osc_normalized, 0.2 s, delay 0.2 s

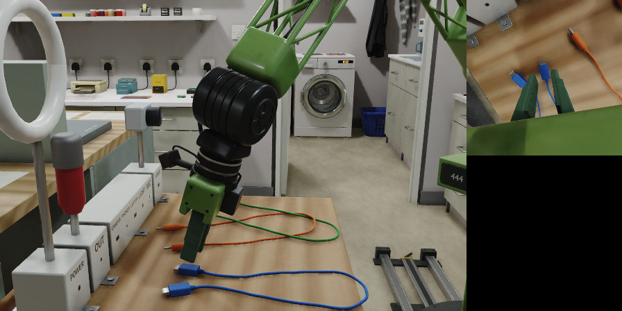R 990 104 31, 22 -19 -96, -66 -75 0, 26. Camera 1234 729 369, -44 -86 -26, -89 45 -1

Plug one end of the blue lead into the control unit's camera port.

[0.003, -0.004, -0.069, 0.000, 0.000, 0.000, 0.51]
